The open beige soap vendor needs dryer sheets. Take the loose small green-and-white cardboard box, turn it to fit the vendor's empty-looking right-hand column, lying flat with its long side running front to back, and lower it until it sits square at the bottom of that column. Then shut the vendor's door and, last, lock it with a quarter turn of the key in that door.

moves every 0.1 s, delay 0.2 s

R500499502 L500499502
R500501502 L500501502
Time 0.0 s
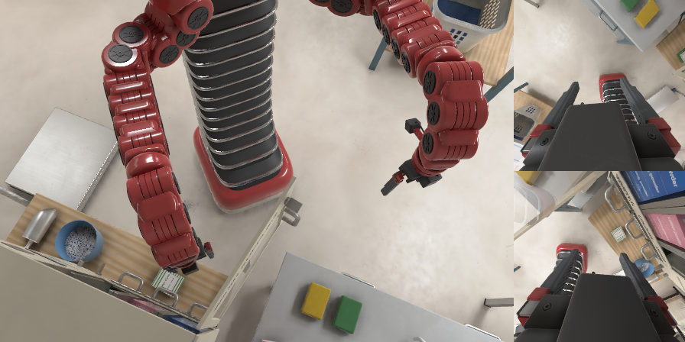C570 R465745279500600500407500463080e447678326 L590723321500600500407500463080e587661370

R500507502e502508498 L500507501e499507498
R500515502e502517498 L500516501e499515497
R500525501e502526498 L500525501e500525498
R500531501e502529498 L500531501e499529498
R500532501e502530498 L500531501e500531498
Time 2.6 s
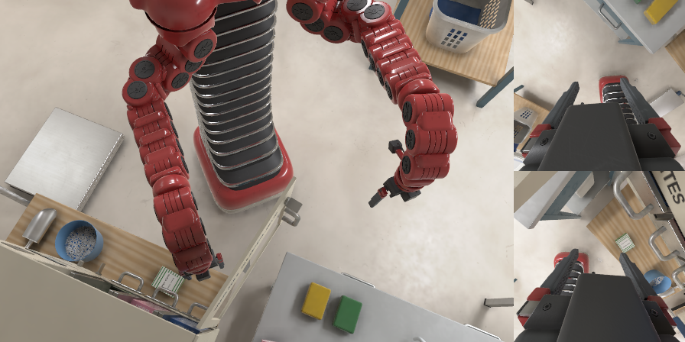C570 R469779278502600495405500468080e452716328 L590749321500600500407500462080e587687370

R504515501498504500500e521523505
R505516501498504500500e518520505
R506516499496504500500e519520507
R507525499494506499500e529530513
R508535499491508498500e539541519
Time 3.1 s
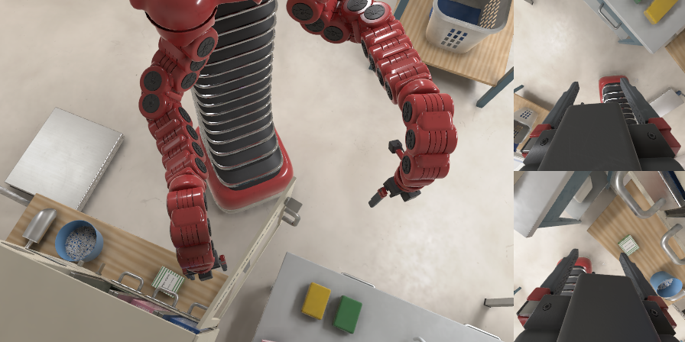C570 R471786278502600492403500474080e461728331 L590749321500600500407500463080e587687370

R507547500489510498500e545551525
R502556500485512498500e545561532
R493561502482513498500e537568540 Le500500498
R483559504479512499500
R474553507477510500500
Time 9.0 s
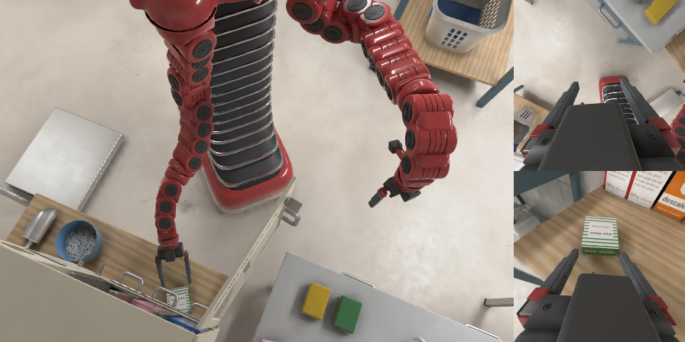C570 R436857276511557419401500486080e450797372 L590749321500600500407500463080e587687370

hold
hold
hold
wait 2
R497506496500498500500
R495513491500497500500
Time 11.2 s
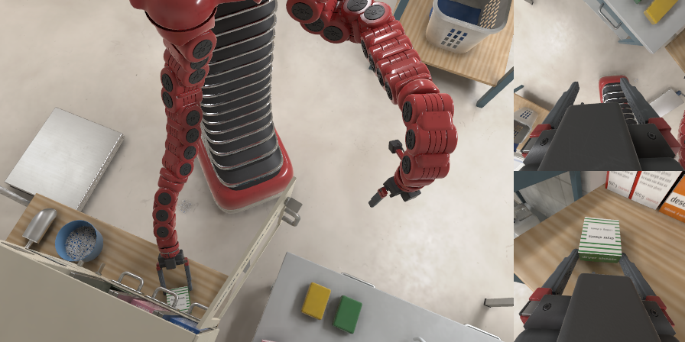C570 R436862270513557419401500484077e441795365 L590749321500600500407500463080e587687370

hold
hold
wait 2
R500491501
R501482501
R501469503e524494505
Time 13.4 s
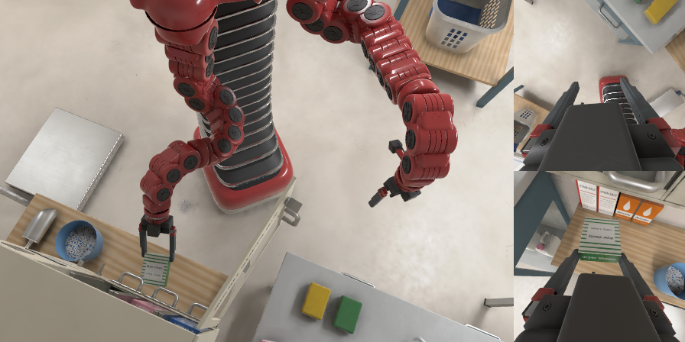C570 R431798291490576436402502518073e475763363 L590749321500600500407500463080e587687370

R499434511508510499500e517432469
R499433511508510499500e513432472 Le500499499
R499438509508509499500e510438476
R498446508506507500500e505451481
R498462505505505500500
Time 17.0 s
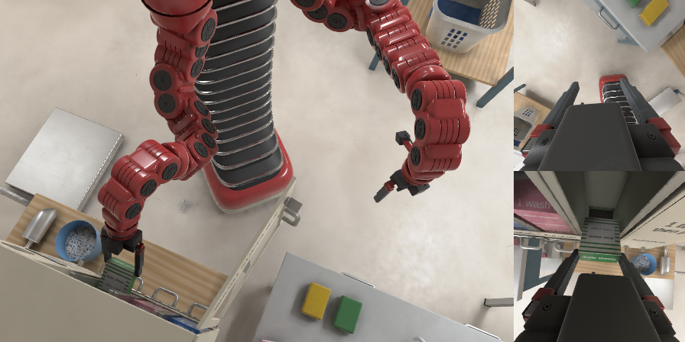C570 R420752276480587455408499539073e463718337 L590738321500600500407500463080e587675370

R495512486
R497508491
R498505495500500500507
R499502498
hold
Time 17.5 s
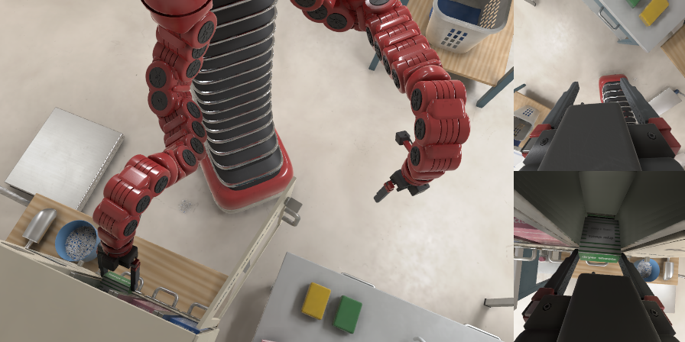C570 R417758269481587455408500539073e455722335 L590738321500600500407500463080e587675370

hold
hold
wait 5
R501492506499500500500
R503486510498500500460
R503483509498499500460
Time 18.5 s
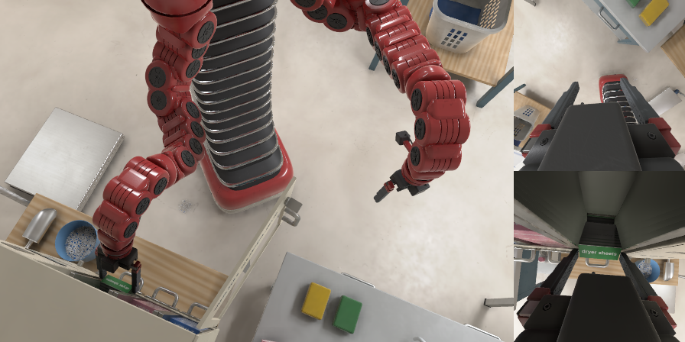C570 R417759269481587455408500539080e454723335 L590738321500600500407500463080e587675370

R503486505499499500460
hold
R499496500500500500472
R498501498
R498505496
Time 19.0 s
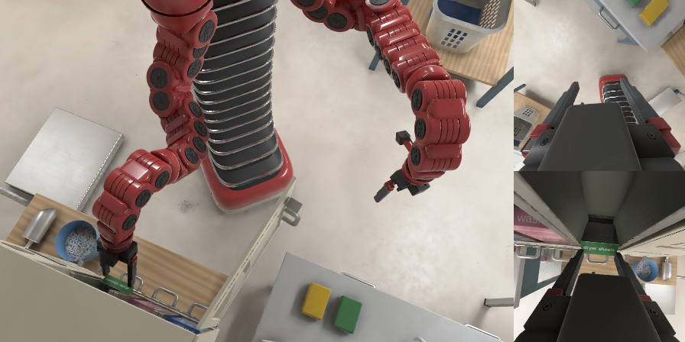C570 R418754271481587454408500539051e456721335 L590738321500600500407500463080e587675370

R497508495
R497509495
R498509494
R497508494
R497506494
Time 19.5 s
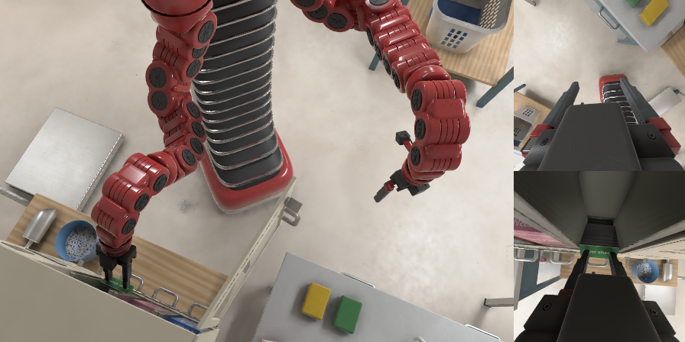C570 R417756269481587454408500539038e454722335 L590738321500600500407500463080e587675370

R496504494
R497503494
R498500498
R503493509
R508486521
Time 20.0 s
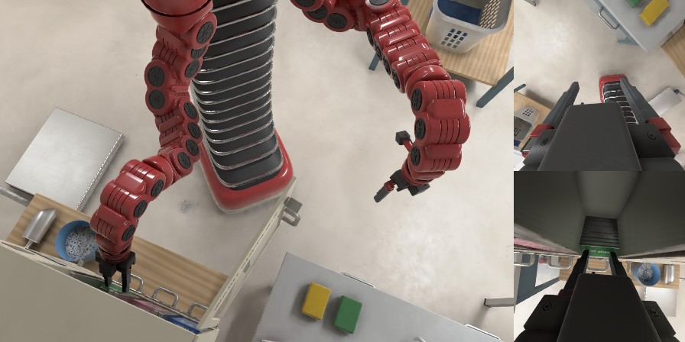C570 R416759266481587454408500539038e451724334 L590738321500600500407500463080e587675370

R512481529
R512481531
R510487525
R506492515
R502496507
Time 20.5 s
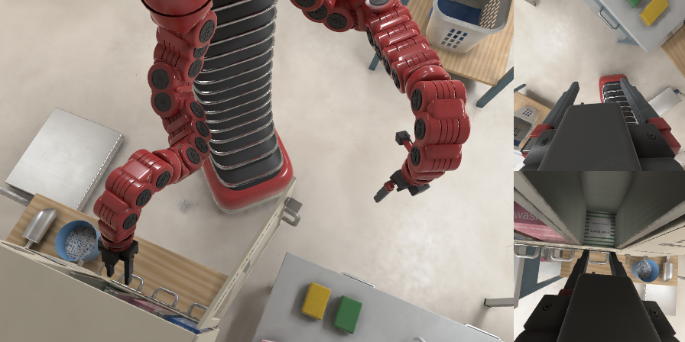C570 R418755273481586453408501538038e458722336 L590738321500600500407500463080e587675370

hold
hold
hold
hold
R510494502496503499500
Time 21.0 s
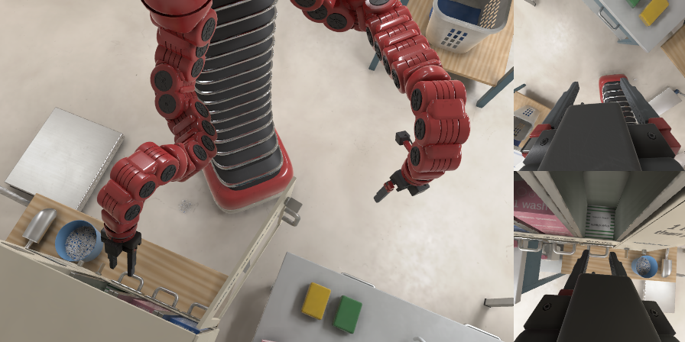C570 R420753276481586454408500539038e462721337 L590738321500600500407500463080e587675370

R521490503492506498500
R535484504487510497500
R543479505484512496500
R548476507482514495500
R548475509481514494500
R547474510481514493500
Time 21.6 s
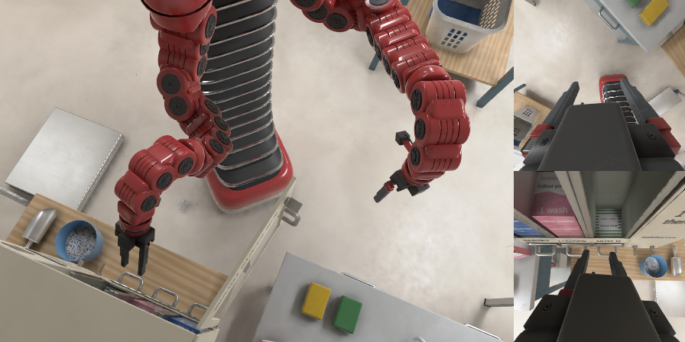C570 R429749276479581445412508546038e475721341 L590738321500600500407500462080e587675370

R545474512481514492500
R544474514481514492500
R543474515481514492500
R543473517481513492500
R541472518480513491500
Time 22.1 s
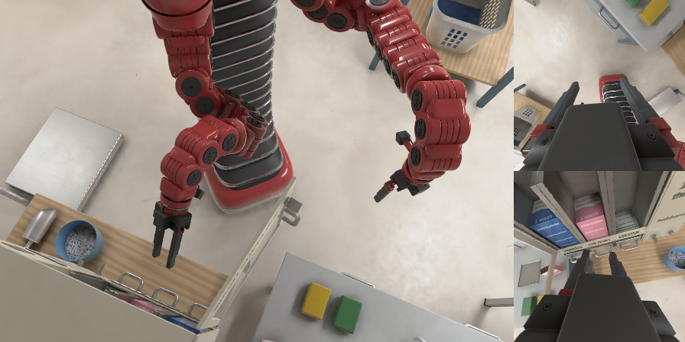C570 R449739280474566429424531557038e499721355 L590738321500600500407500463080e587675370

R540471519480513490500e537506547 Le500499499
R539470520480512490500e533506548
R539469522480511490500e530508545
R539469523480511489500e526514541
R538468524479511489500e522519537
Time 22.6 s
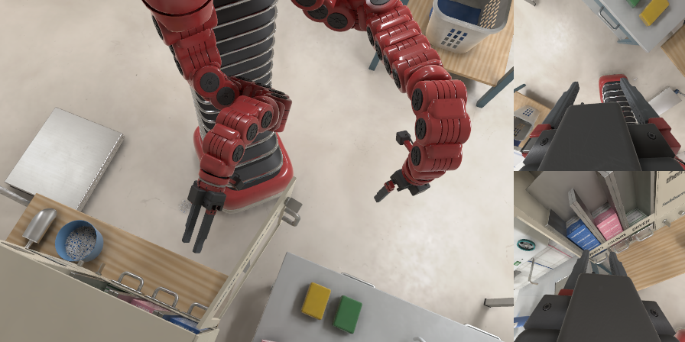C570 R467727287467548419440556558038e516722373 L590738321500600500407500463080e587675370

R538469525480510488500
R539468527480508488500
R539467527480507487500
R540467528480506487500
R540468529480506486500
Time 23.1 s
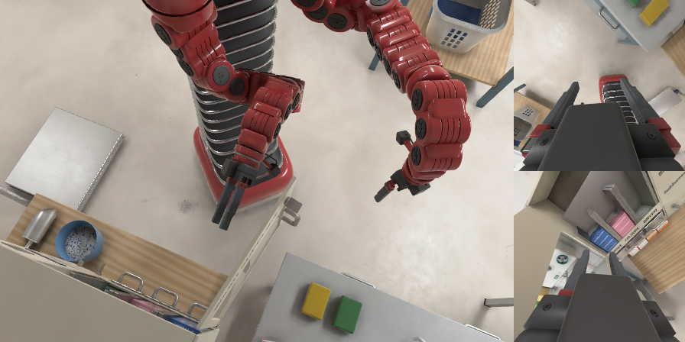C570 R484715296461530413459579546038e526729389 L590738321500600500407500462080e587676370

R541468530480505485500
R544467530480503485500e515509516
R547467530481501484500e517503516
R549468528482500483500e519499515
R550470522485499484500
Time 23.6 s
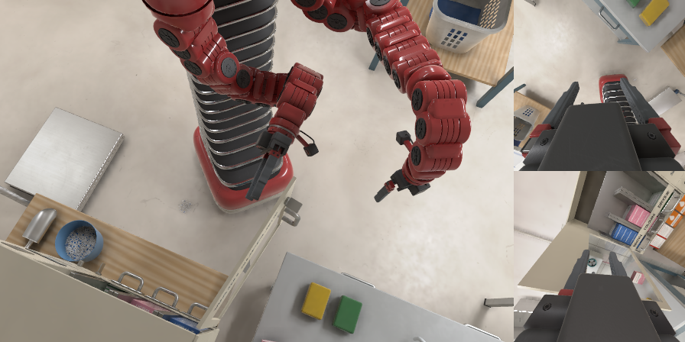C570 R502702308458512410479595522038e532735397 L590738321500600500407500463080e587676370

R550474511488498487500
R544482493492498492500
R534489476
R514494462
R495497458500500499500
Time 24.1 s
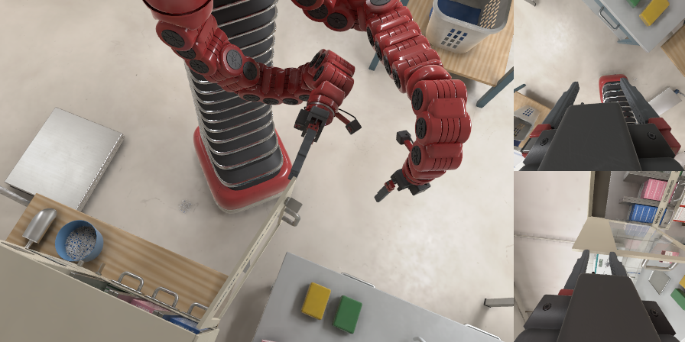C570 R523690315460501408498600501038e540733399 L590738321500600500407500463080e587676370

R480498468
R473499484500502500500
R467499501500506500500
R462500513500510500500
R454499519500516500500
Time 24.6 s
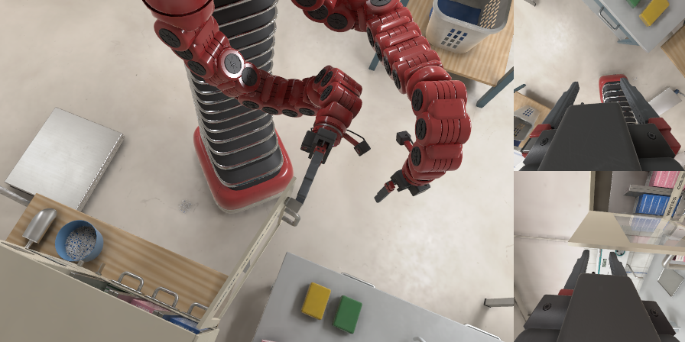C570 R523689301459500409500600500038e539731388 L590738321500600500407500463080e587676370

R446499522500520500500e496504490
R440499521500523500500
R434499520500524500500
R430499517500523500500
R427498512500521500500
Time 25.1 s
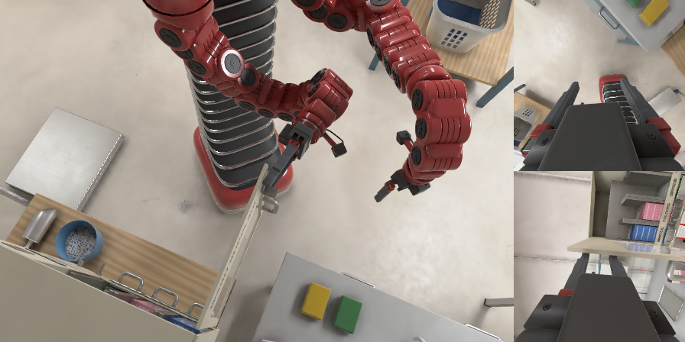C570 R504689309441499420500600500038e537733385 L590738321500600500407500463080e587676370

R426499506500519499500
R425499500501516499500e470502463
R426499493501511499500
R427499488500506500500
R430500482500502500500
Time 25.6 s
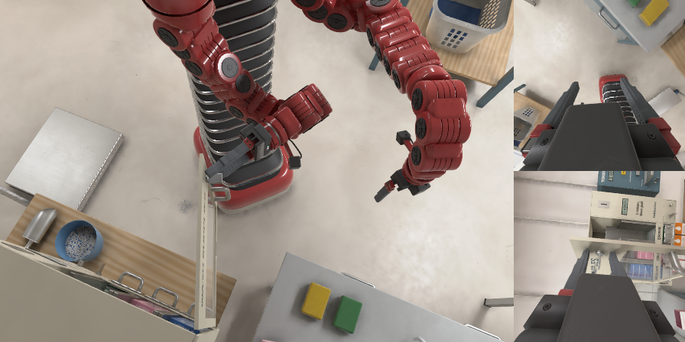C570 R475689313420500440500600500038e527735371 L590738321500600500407500463080e587676370

R433499476500498500500e462500475
R436499470500493500500e464495480
R438500465500489500500e467491484
R442499461500485500500
R447499459499483500500
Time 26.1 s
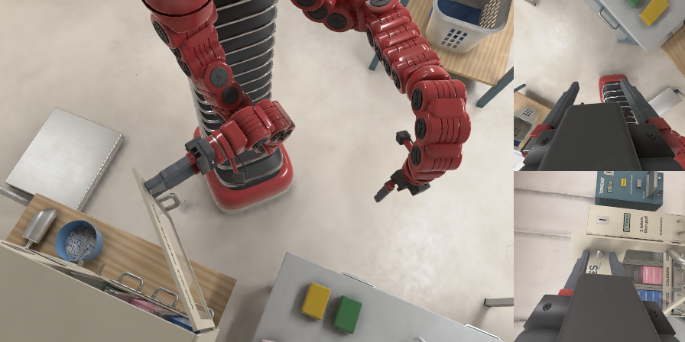C570 R446689305419500442500600501038e511735360 L590738321500600500407500463080e587676370

R453498459499481500500
R459498460499480500500
R466497462499480500500
R471496465498481500500
R478496468498482500500
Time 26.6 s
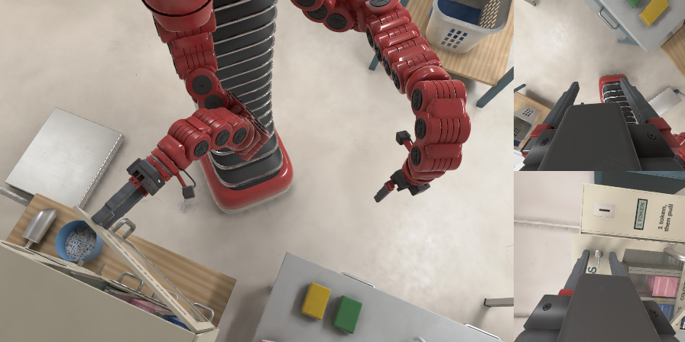C570 R424690289434501424500600502038e497728354 L590738321500600500407500463080e587676370

R482497471499483500500
R488497477500485500500
R491497484499488500500
R496497491499492500500
hold
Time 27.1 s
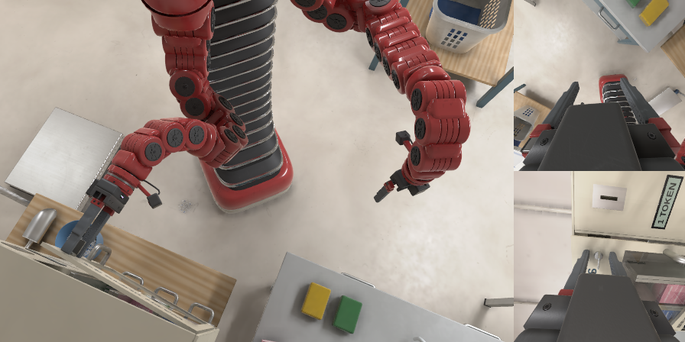C570 R414690275454501411500600501038e479724347 L590738321500600500407500463080e587676370

hold
hold
hold
hold
hold
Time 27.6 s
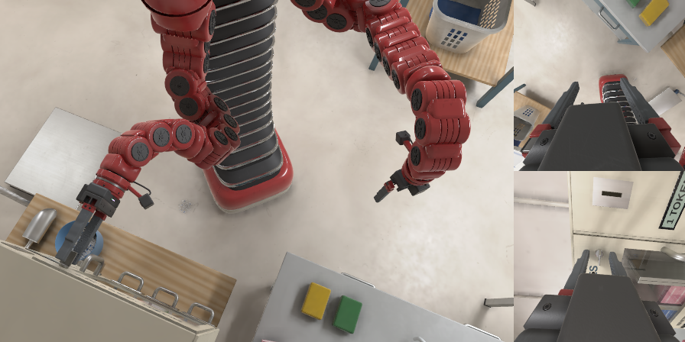C570 R413689273461500408500600500038e474723346 L590738321500600500407500463080e587676370

hold
hold
R500498502500500500462
hold
hold
R499499501
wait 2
R499498501502500506500
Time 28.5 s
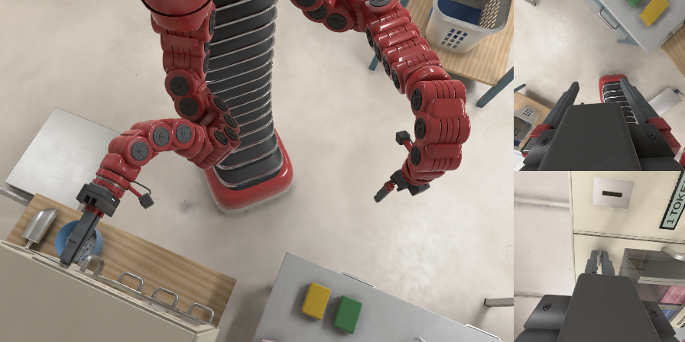C570 R413689273461500408500600500003e474723346 L590738321500600500407500463080e587676370

R499498501507500518500
R499498501512500532500
R499498501517500544500
R499498501520500551500
R499498501521500555500
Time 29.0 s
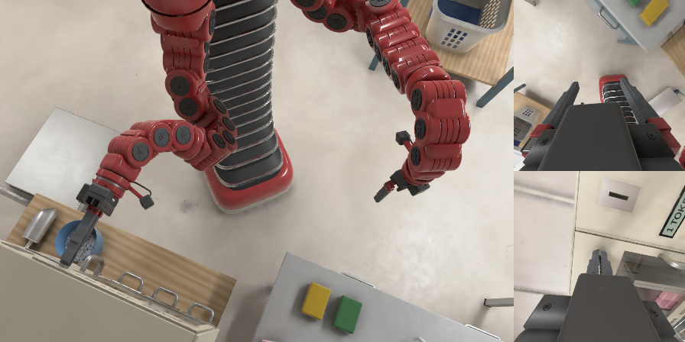C570 R413689273461500408484598507003e471726345 L590738321500600500407500463080e587676370

R499498501521500555500
R499498501521500555500
R499498501519500551500
R499498501517500546500
R499498501514500537500
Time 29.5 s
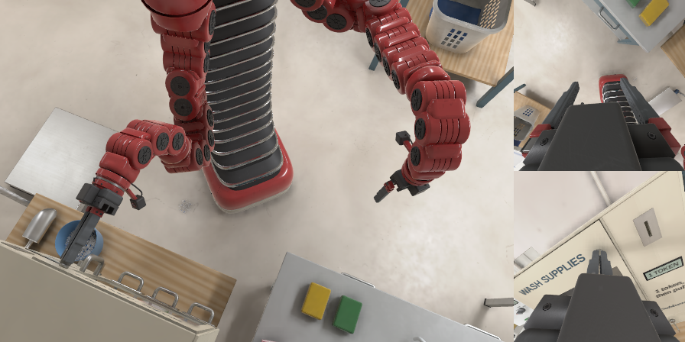C570 R413689273461501408423554533003e455735345 L590738321500600500407500463080e587676370

R499498501510500528500
R499499501506500519500
R499499501503500510500
hold
hold
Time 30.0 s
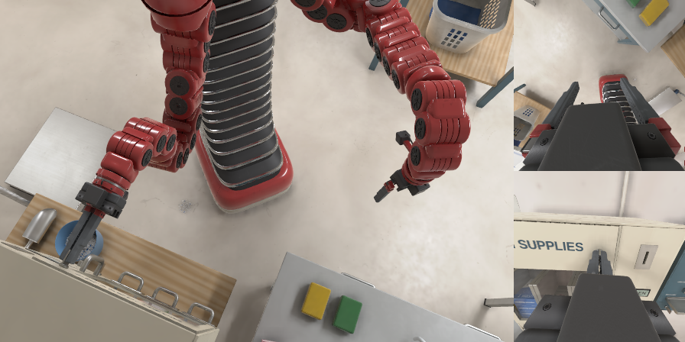C570 R413689273461500408408502539003e443736347 L590738321500600500407500463080e587676370

hold
R498499501500500501521
hold
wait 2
R500498502
hold
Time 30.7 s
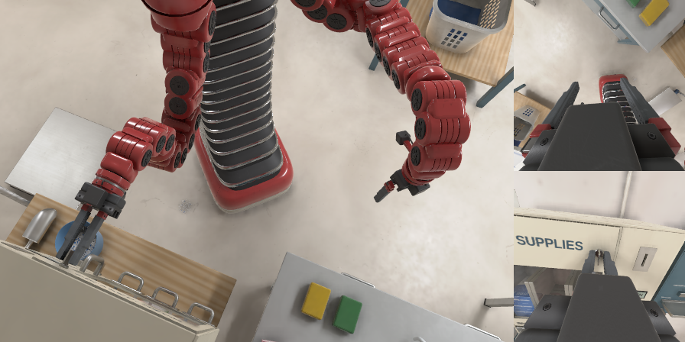C570 R413689272461500408408499539022e442737348 L590738321500600500407500463080e587676370

R502496504501500500540
R503494507502502499540
R503488510502503499540e517486491
R503484512502504498528e547480485
R504487514504505498500e577470483
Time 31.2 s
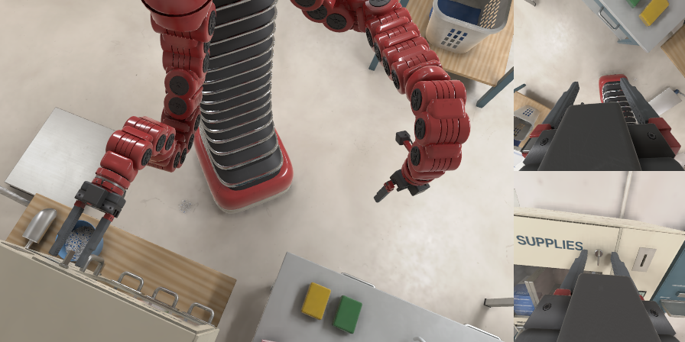C570 R413689273460501408408498539052e442736347 L590738321500600500407500463080e587676370

R508489517507506496500e590455487
R511490520510507496500e577450491 Le500499499
R514486524511508495500e558447492 Le500500499
R513480529512510494500
R513477532512511493500
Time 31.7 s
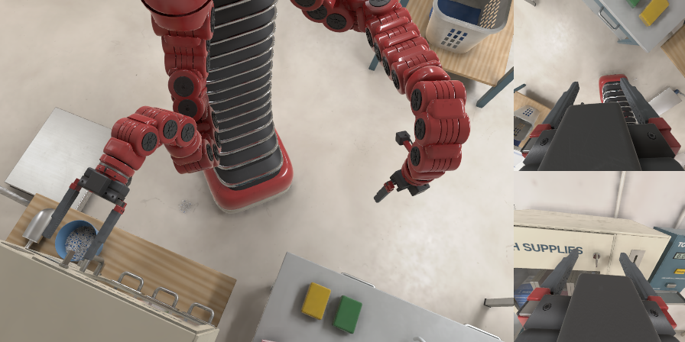C570 R416683279455508411411499545080e467722341 L590738321500600500407500463080e587676370

R512476532511512493500
R510480528509510494500e540448500 Le499499498
R506487518e536464503
hold
R500497505501501500500
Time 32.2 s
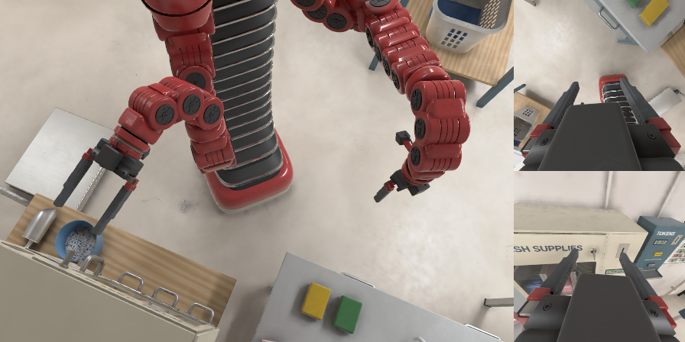C570 R421675290444526421419499558080e480700337 L590738321500600500407500463080e587676370

hold
hold
R499499501
hold
hold
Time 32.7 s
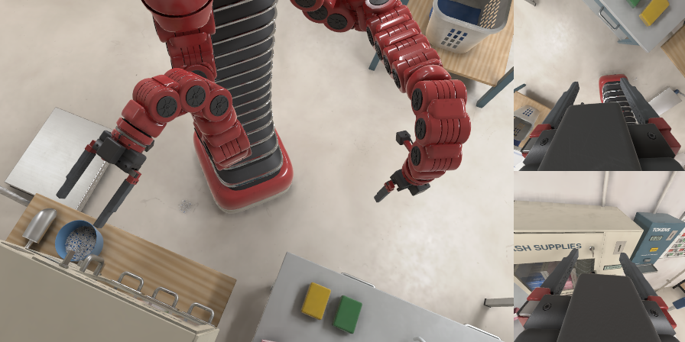C570 R422674292443529423420498560080e486694338 L590738321500600500407500462080e587675370

hold
hold
hold
hold
hold
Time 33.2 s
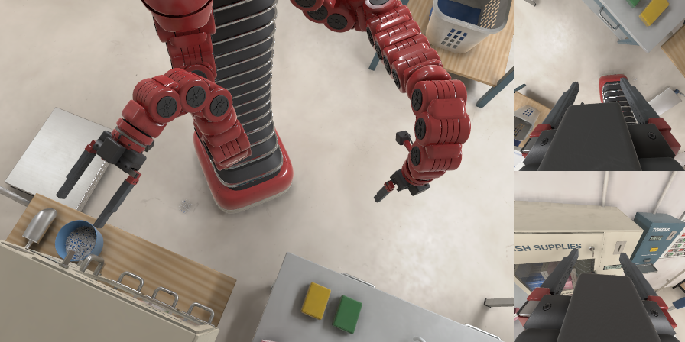C570 R422674292443529423420498560080e486695338 L590738321500600500407500463080e587675370

hold
